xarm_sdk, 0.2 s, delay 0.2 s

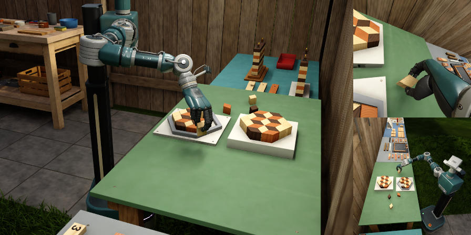R 397 -608 105, 1 0 -100, 54 -84 1, 30, tips 15 24 124, 24 69 125, 6 69 125, -9 40 58, -21 40 53. Base. Camera 298 -1746 650, 1 91 -41, 100 0 1
arm.set_servo_cartesian([397.2, -607.5, 104.7, 179.6, -0.2, 32.4])
arm.set_gripper_position(266)
arm.move_thumb(14.9, 24.0, 124.3)
arm.move_index(23.8, 69.0, 125.3)
arm.move_middle(6.1, 69.1, 125.3)
arm.move_ring(-9.3, 39.8, 58.0)
arm.move_little(-21.2, 40.4, 52.7)
base.move(0.0, 0.0, 0.0)

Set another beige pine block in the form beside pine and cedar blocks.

arm.set_servo_cartesian([441.7, -483.6, 105.3, 179.8, -0.1, 36.9])
arm.set_gripper_position(135)
arm.move_thumb(15.3, 34.8, 122.2)
arm.move_index(22.6, 63.8, 124.3)
arm.move_middle(5.8, 63.7, 124.0)
arm.move_ring(-10.3, 40.8, 57.0)
arm.move_little(-21.2, 41.4, 50.7)
